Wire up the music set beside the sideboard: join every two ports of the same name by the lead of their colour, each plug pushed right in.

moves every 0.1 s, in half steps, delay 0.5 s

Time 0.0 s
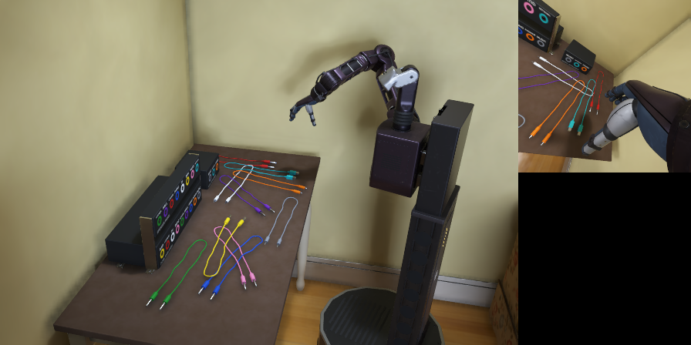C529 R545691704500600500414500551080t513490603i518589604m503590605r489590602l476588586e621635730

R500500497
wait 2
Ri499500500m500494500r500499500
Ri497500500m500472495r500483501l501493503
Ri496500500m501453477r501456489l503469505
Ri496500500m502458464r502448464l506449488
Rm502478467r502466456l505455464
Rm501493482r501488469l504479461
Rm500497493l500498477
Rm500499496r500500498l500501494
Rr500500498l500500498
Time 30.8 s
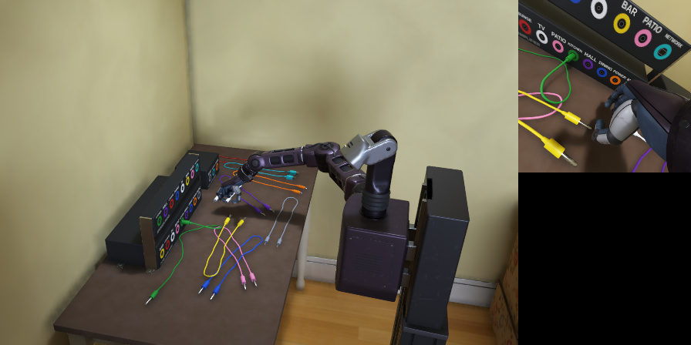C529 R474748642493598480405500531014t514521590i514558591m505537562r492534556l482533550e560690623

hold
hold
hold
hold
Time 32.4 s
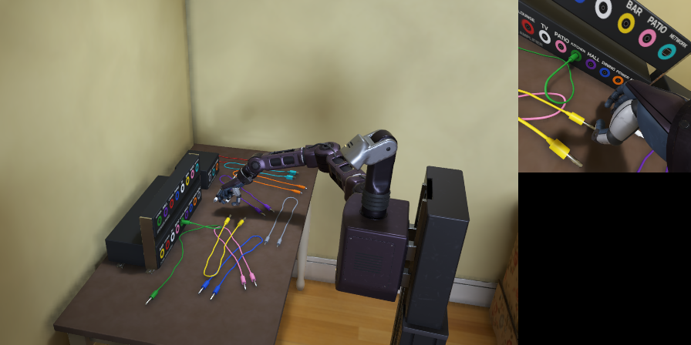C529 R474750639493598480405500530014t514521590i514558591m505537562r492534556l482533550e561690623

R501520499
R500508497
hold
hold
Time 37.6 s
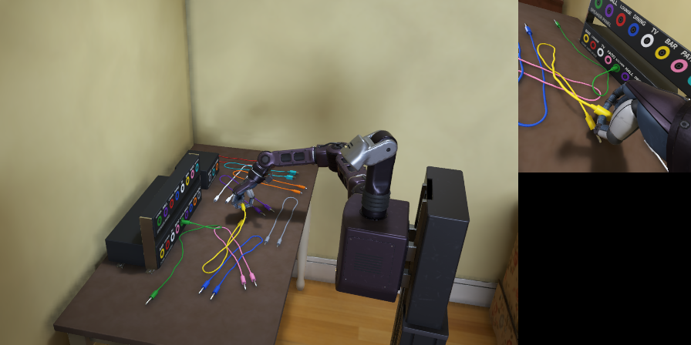C529 R488747629503598480402500482002t515528590i516548592m506538553r491536547l482535543e571691624

R507564496
R501558496
R500540497
R500518497500500500500
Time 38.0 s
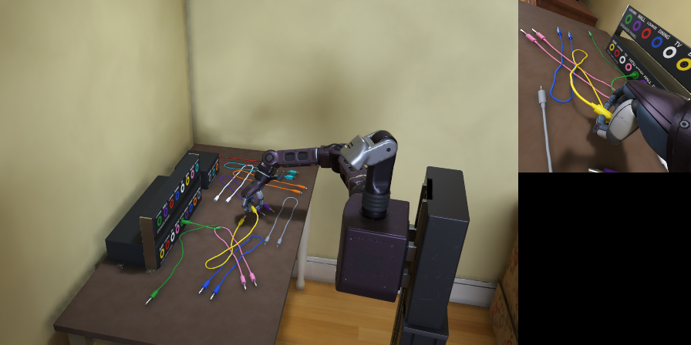C529 R498749628509598481410499455002t516528590i515548591m506538553r491536547l482535543e573692625

hold
hold
hold
Rt500515492
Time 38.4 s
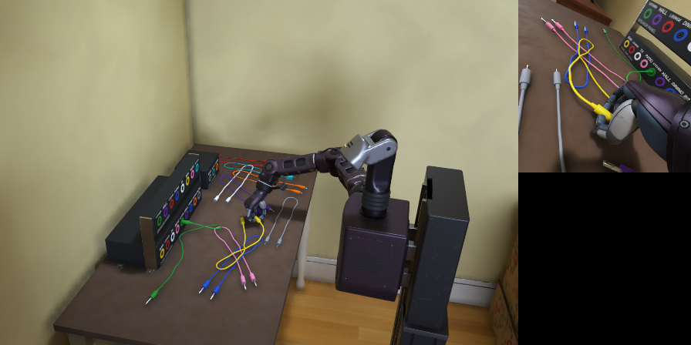C529 R500761628511598482414500448002t516528590i515548591m506538553r491536547l482535543e570696624

hold
hold
hold
Rt501510496i502490494
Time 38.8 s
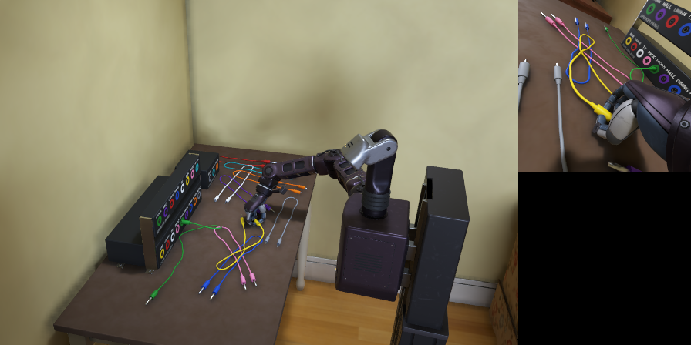C529 R500763628511598482414500448002t516528590i515548591m506538553r491536547l482535543e570697624

R501500499t500502499i500497499
Rt500498500i500501500
Rt500497500i500503500
Rt499494499i499508499m500500501r500500501l500500501
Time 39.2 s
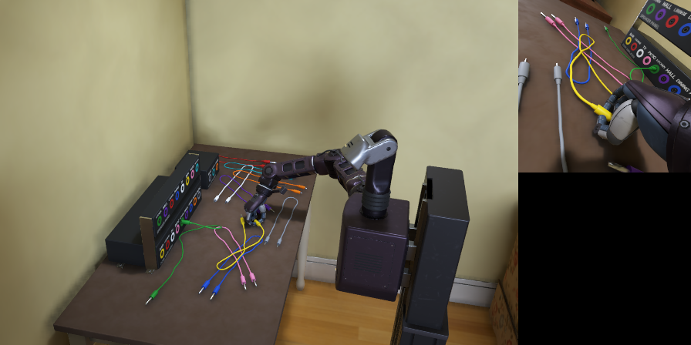C529 R500763628511598482414500448002t515528590i515548591m506538553r491536547l482535543e570697624

Rt499492501i499510499m500499504l501498502
Rt499496501i499506500m500500505r500499505l501498504
Rt500500501m500500505r500499503l500499503
Rm500500505
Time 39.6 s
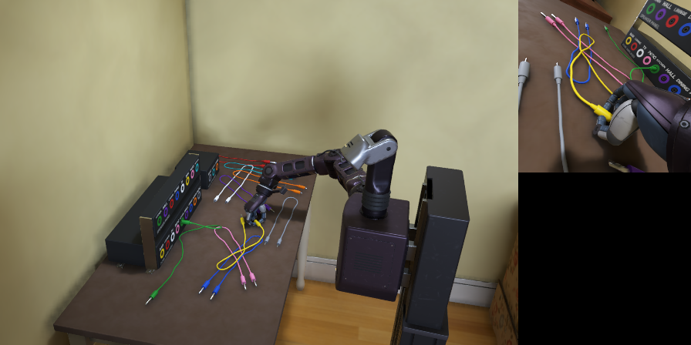C529 R500763628511598482414500448004t515526590i515549592m506538553r491536547l482535543e570697624

Rr500500502l500500501
Rt500501499m500500503l501500501
Rl501500501
R500492497r500500502l500500501
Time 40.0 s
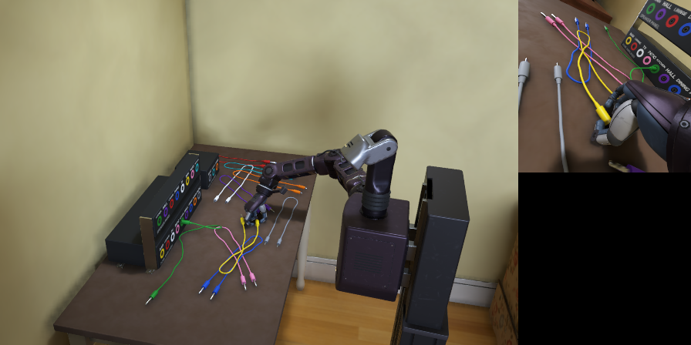C529 R500763628511598482414500448016t514519591i514558591m506537557r491535549l482533545e570697624

R500474497l500500501
R497452503l500500501
R490434516r500500501l500500501
R483428525
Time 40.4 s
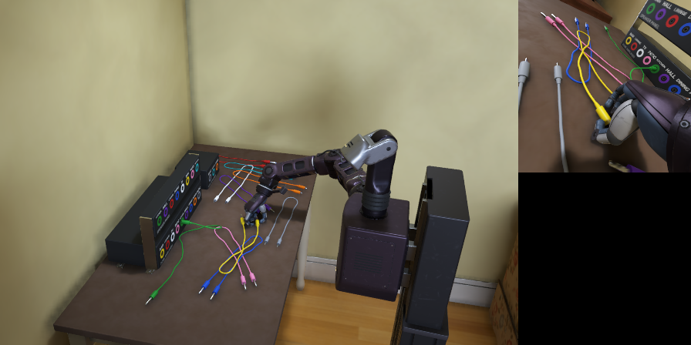C529 R500763628511598482414500448014t514521591i514558592m506537562r491535553l482533547e570697624

R479440530r500499501l501500501
R483458525
R491478514
hold
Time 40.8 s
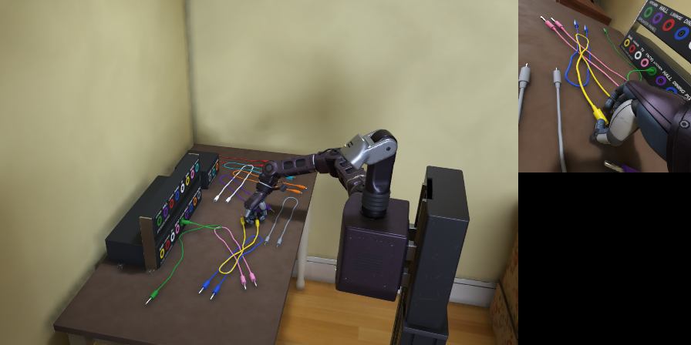C529 R500759628511598482414500449014t514521590i514558592m506537563r491535554l482533549e571695624

hold
hold
hold
hold
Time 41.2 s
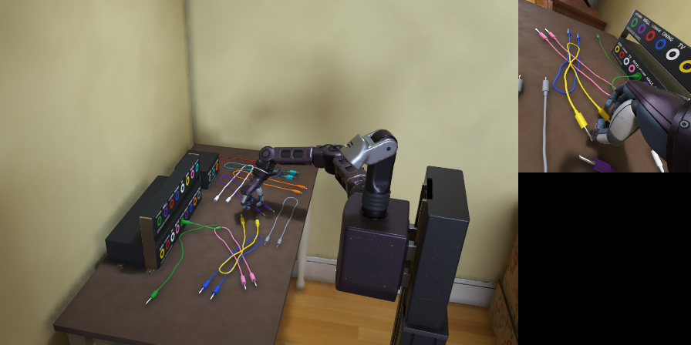C529 R497748634511598482414500448014t514521590i514558592m506537563r491534555l482533550e567693624

hold
hold
hold
hold
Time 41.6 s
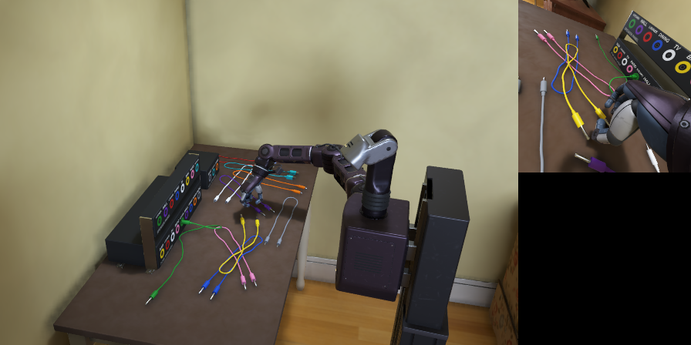C529 R496747634511598482414500448014t514521590i514558592m506537563r491534556l482533550e566692624

hold
hold
hold
hold
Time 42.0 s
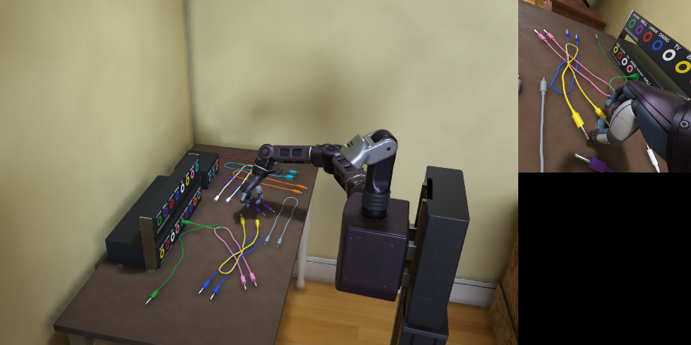C529 R496747634511598482414500448014t514521590i514558592m506537563r491534556l482533550e566692624

hold
R503498497499504499500
R509498497499510496500
R516498499497520491500
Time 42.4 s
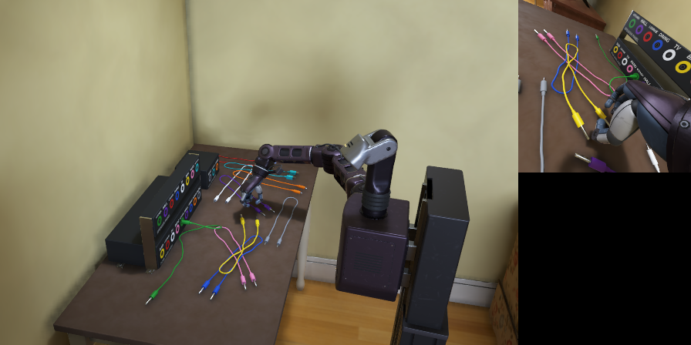C529 R496747634511598482414500448014t514521590i514558592m506537563r491534556l482533550e566692624

R524496499496528487500
R531492500494538486500
R534486500494548486500
R535478499494554486500e566494499
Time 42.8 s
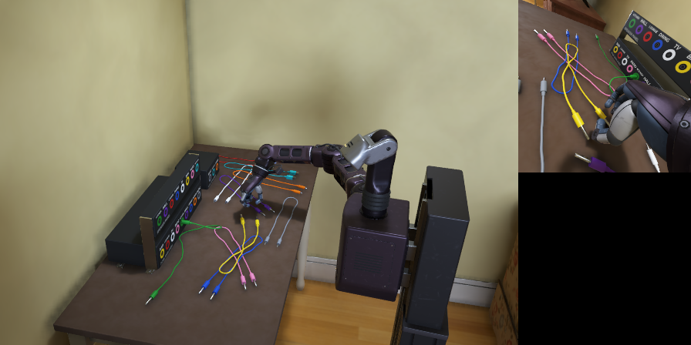C529 R496747634511598482414500449014t514521590i514558592m506537563r491534556l482533550e567692624

R537472500494560489500e574494498
R537464500494564491500
R535454499494566497500
R531444495494566503500
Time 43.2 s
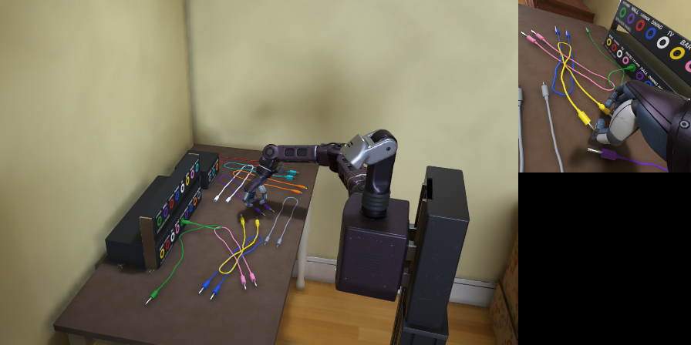C529 R501746634515596477407506465014t514521590i514558592m506537563r491534556l482533550e573691625

R530440490494564508500
R527438487494558514500
R523438486494552517500
R518440482493544518500
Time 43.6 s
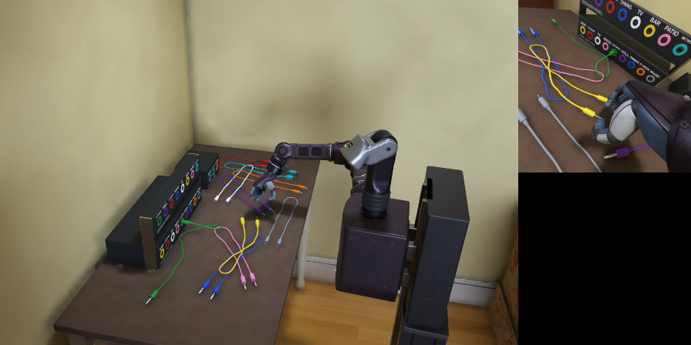C529 R508742635511594468401513503014t514521590i514558592m506537563r491534556l482533550e587689624

R514446480493536516500
R511456480494528514500e534458480
R506466483494520511500e524454485
R503480486496512507500
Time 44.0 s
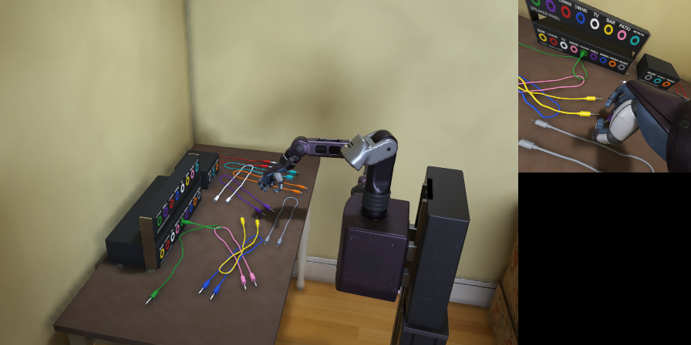C529 R513730633492593464410509543014t514521590i514558592m506537563r491534556l482533550e602686621

R501488493
R500496497
hold
hold
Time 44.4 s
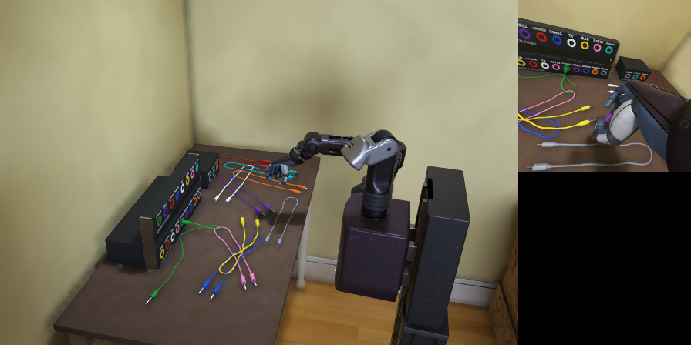C529 R516720630472590466424501565014t514521590i514558592m506537563r491534556l482533550e612683617

hold
hold
hold
R499500499
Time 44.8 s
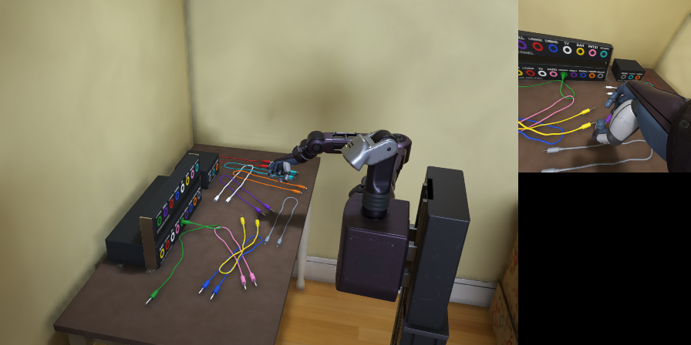C529 R516717629468588466428500569014t514521590i514558592m506537563r491534556l482533550e614679616

hold
hold
R497500497
hold
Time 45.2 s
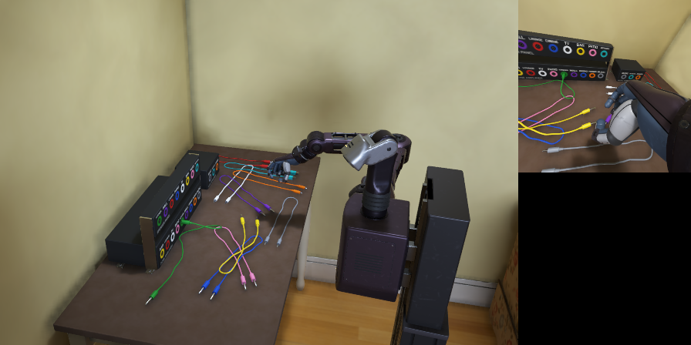C529 R516717629468588466427500569014t514521590i514558592m506537563r491534556l482533550e614679616

B500499505
R499500499 B499498516
B499496529
B498493541
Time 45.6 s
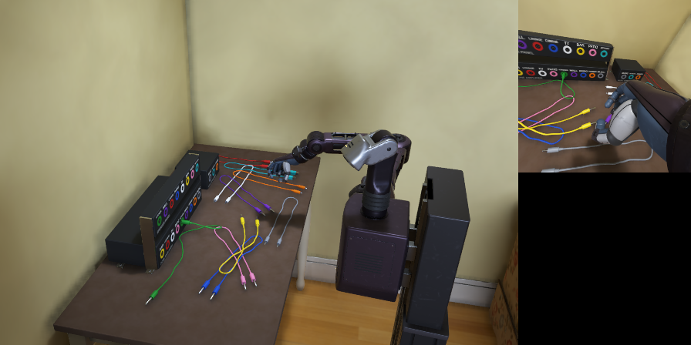C529 R516717629468588465427500569014t514521590i514558592m506537563r491534556l482533550e614679616

B498491551
B497490561
B498489568
B498488574
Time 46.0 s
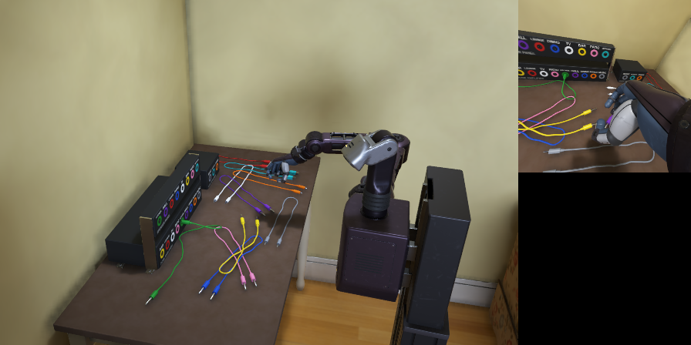C529 R514717628468588465426500568014t514521590i514558592m506537563r491534556l482533550e612679617

B497487579
B497487582
B497486581
B497487580
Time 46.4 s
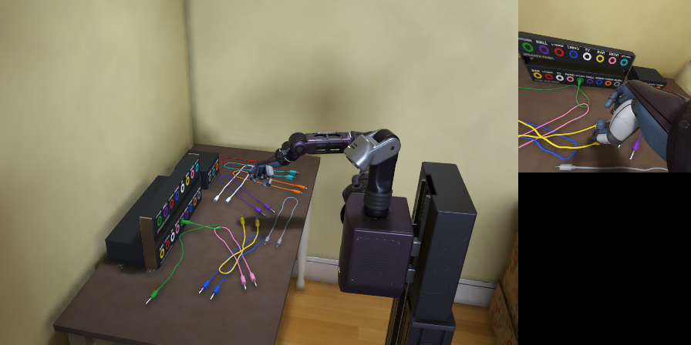C529 R499717620474588461417500556014t514521590i514558592m506537563r491534556l482533550e597679622

B497488576
B498489569
B498489561
B498491552
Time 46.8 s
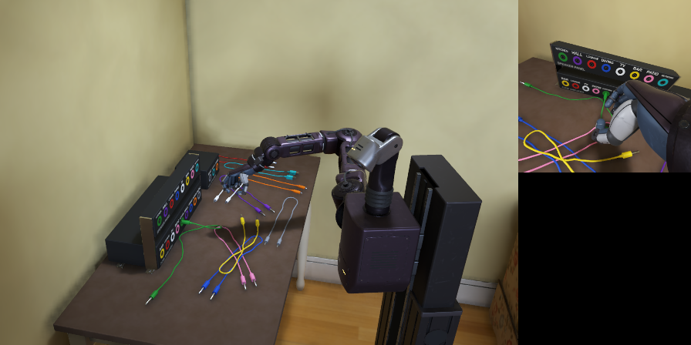C529 R477717603483588456407500537014t514521590i514558592m506537563r491534556l482533550e573679627

B498493541
B499495530
B499497518
hold
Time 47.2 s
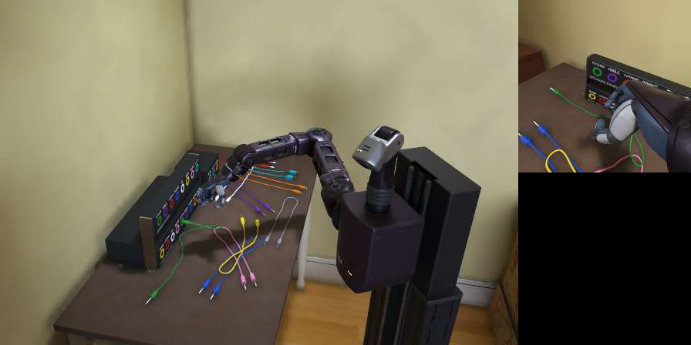C529 R461717582493588453401500515014t514521590i514558592m506537563r491534556l482533550e548679627

hold
hold
hold
hold
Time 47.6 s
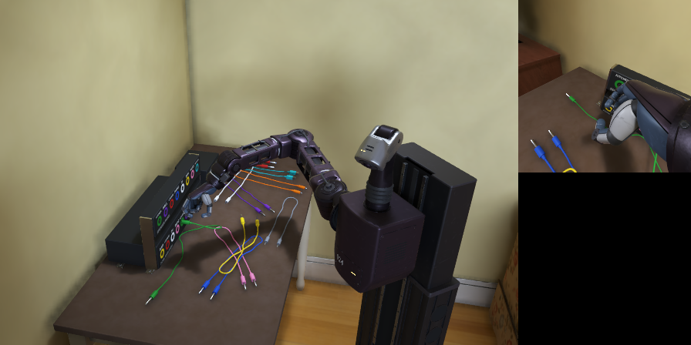C529 R453717569499588453400500503014t514521590i514558592m506537563r491534556l482533550e534679624

hold
hold
R500500500501500501500
R496504504507500504500
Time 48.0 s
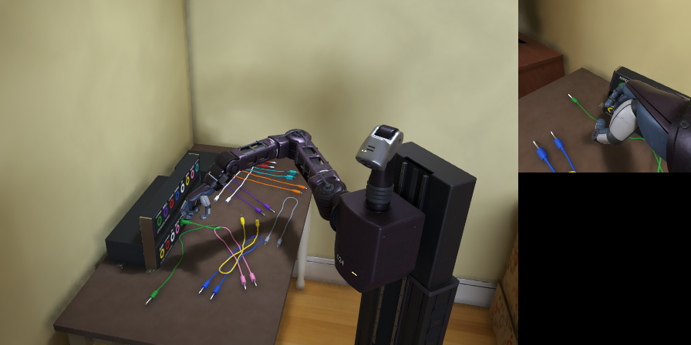C529 R453717567500588453400500502014t514521590i514558592m506537563r491534556l482533550e533679624

R491508511513498510500
R486512520521496516500e501488499
R483514525527494521500e504482499
R481516530534490526500e503478497
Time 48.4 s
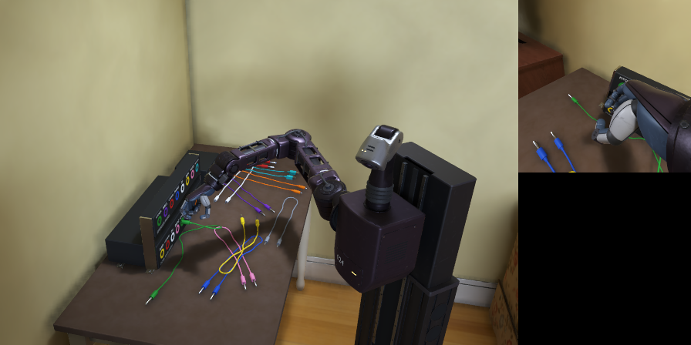C529 R453717567500588453400500502014t514521590i514558592m506537563r491534556l482533550e533679624

R479516530541484530500e499478496
R479516530546478533500e499474496
R481514527551470534500e496472493
R486514520556462534500e497462491
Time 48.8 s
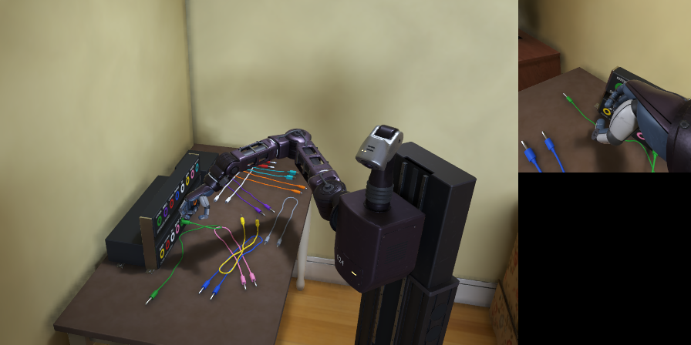C529 R451719570495591460400494500014t514521590i514558592m506537563r491534556l482533550e534678624

R489514511561450536500e490462487
R491516506565438534500e487456484
R499520501568424529500e482452479
R511530497571412520500e476448473
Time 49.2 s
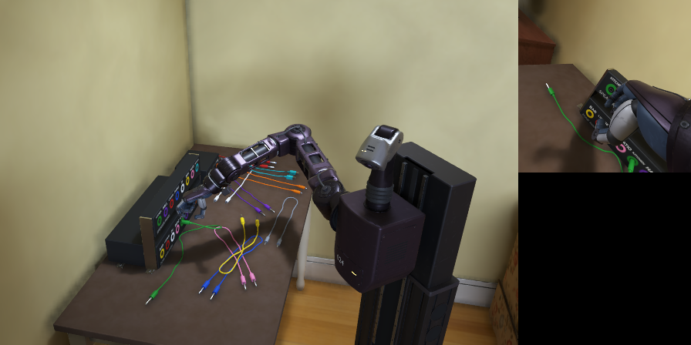C529 R446722577480596483404477487014t514521590i514558592m506537563r491534556l482533550e534674623

R528544494569402510500e469448469
R548560495569396499500e462452464
R566574505569392485500e454458462
R583580519568392472500e448466456
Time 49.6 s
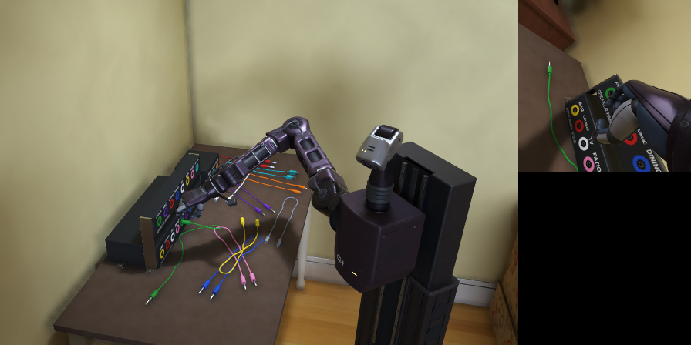C529 R443725581458590510421469447014t514521590i514558592m506537563r491534556l482533550e532666621

R596580540565394461500e444472454
R603572559562398452500e441480452
R600556576560404447500e441488452
R593538588557412441500e442496453
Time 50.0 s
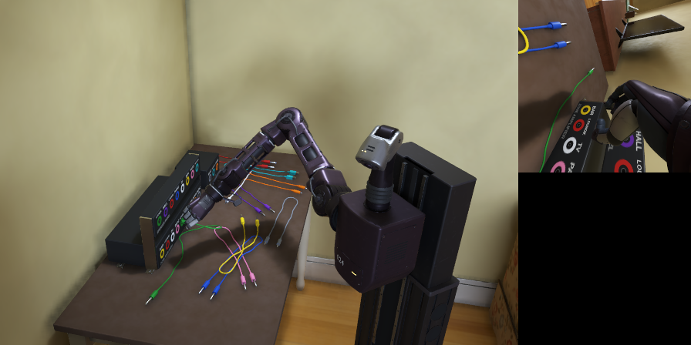C529 R447732581440578517473501404014t514521590i514558592m506537563r491534556l482533550e527656615

R582518594554420441500e445502456
R566502592548430444500e448508459
R552492587544440448500e452512463
R536484577538450454500e459514467
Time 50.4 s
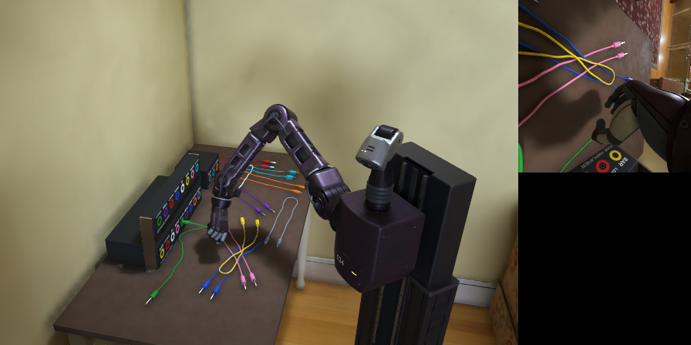C529 R465748588449585512546539420014t514521590i514558592m506537563r491534556l482533550e516650607

R525480562534460461500e466516474
R514480545526470469500e475514480
R508484531519480479500e483512489
R506490517511490489500
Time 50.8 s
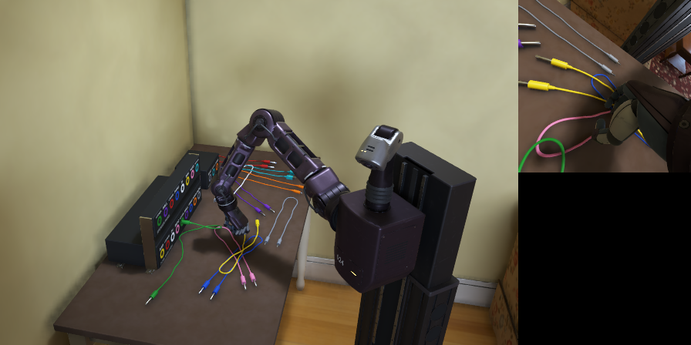C529 R482753606475594523592531474014t514521590i514558592m506537563r491534556l482533550e506650598

hold
hold
R500500497500500500500
hold
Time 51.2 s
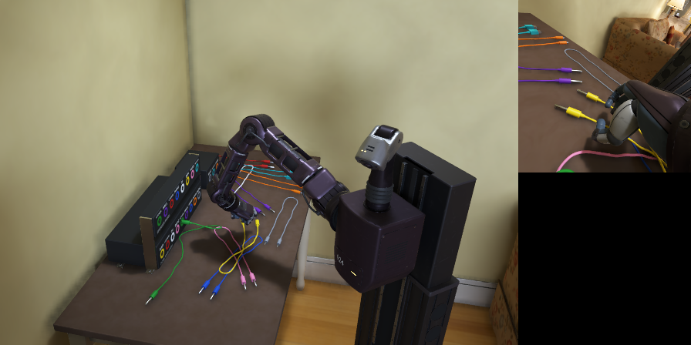C529 R488750619492592539600506507014t514521590i514558592m506537563r491534556l482533550e500652593

hold
R501498499
hold
hold
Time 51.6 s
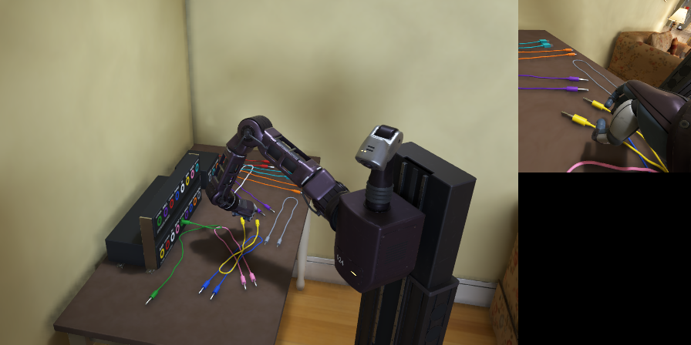C529 R489749622495590544599500512014t514521590i514558592m506537563r491534556l482533550e498653591

hold
hold
hold
hold
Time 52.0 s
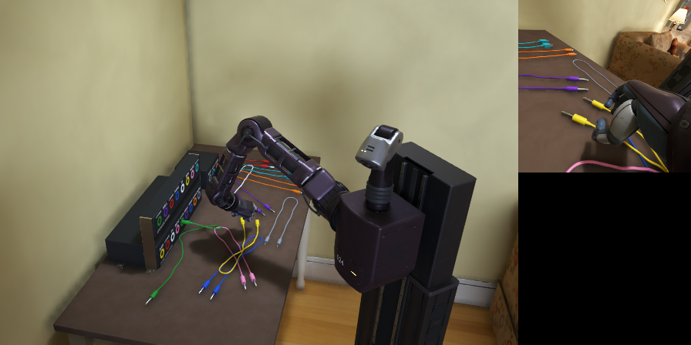C529 R488749622495590543599500512014t514521590i514558592m506537563r491534556l482533550e498653591

hold
hold
hold
hold
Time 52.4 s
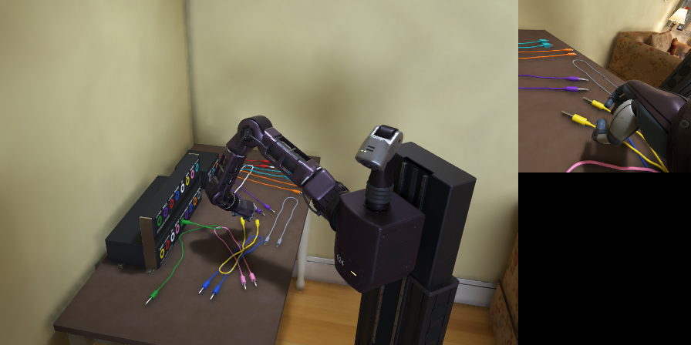C529 R488749622495590543599500512014t514521590i514558592m506537563r491534556l482533550e498653591

hold
hold
hold
hold
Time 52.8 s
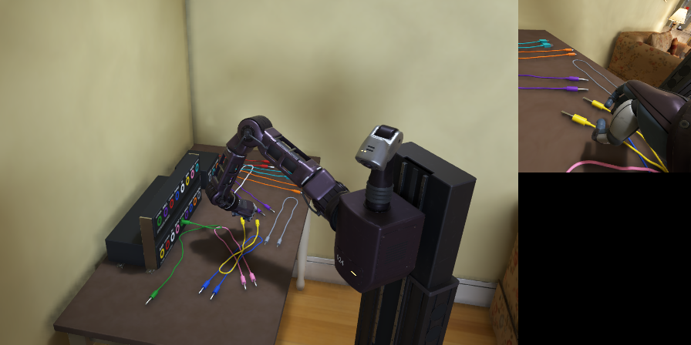C529 R488749622495590543599500512014t514521590i514558592m506537563r491534556l482533550e498653591

hold
hold
hold
R499512513
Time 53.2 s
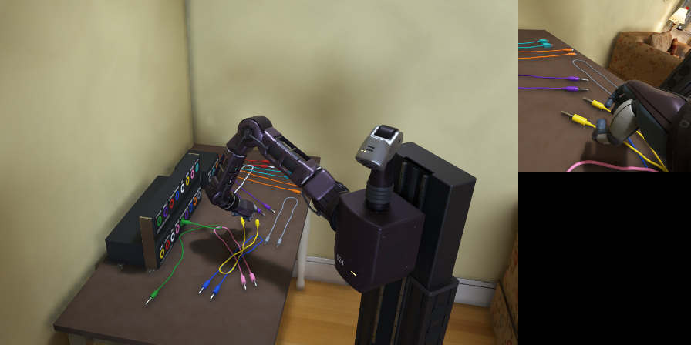C529 R488749622495590543599500512014t514521590i514558592m506537563r491534556l482533550e498653591

R498524527500498500500
R496538541500496500500
R496544544
R496546535500496500500
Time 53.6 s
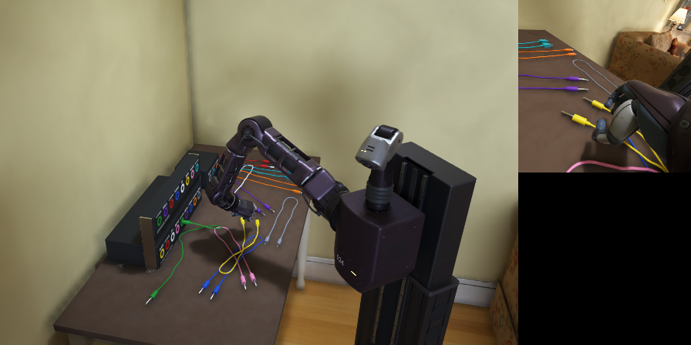C529 R488749622495590543599500512014t514521590i514558592m506537563r491534556l482533550e498653591

R498544521
R500540508501498501500
R501534501
R501518499
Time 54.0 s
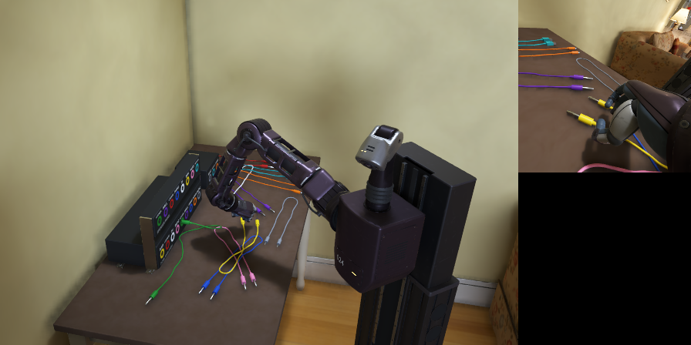C529 R488753627494590543599500513014t514521590i514558592m506537563r491534556l482533550e498657594

R501506499
R500502500500500500500
hold
hold
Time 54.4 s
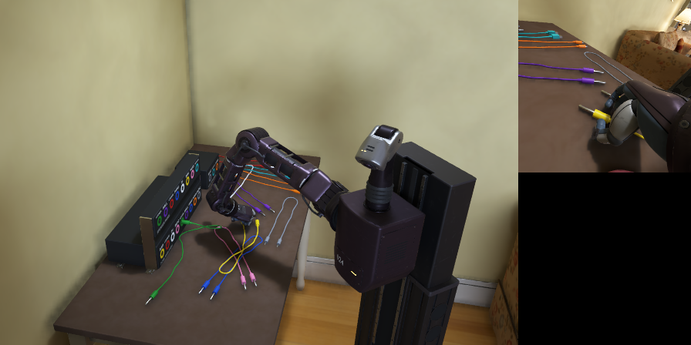C529 R487762632494590543599500515014t514521590i514558592m506537563r491534556l482533550e497666597

Rt500500501
Rt499499501
Ri500500501
Rt500506501i501494501
